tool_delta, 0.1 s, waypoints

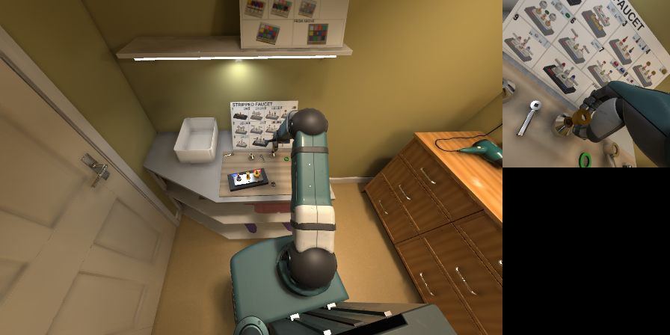R 150 740 747, 0 100 0, 3 0 100, 29, tips 16 25 124, 24 70 125, 6 69 125. Base. Head -12 52. Camera 821, 0 78 62, 100 0 0

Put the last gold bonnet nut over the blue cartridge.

R563456482501500489486t500509498i499499499m500494498 B500500499
